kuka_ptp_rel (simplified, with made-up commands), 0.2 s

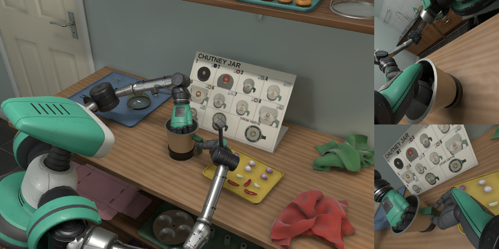R joints 104 44 -56 91 110 -61 57, 638 -36 93, -35 85 -41, 93 25 -28, 9, tips 15 29 124, 15 63 125, 6 45 63, -10 43 56, -22 42 51. L joints 127 30 -78 71 129 -93 -77, 596 53 59, 12 -9 -99, 57 82 -1, 23, tips 15 -20 125, 15 -73 125, 6 -44 73, -10 -41 64, -22 -40 58. Torso joints 37. Base. Camera 160 -889 878, 36 73 -58, 90 -44 0

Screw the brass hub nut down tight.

R: GRIP(0.0)
L: PTP_REL {A1 2.41, A2 5.96, A3 -2.80, A4 9.65, A5 -3.17, A6 11.45, A7 16.27}
L: GRIP(23.2)
L: SET_ring({ring_x 0.0, ring_y 0.6, ring_z 1.0})
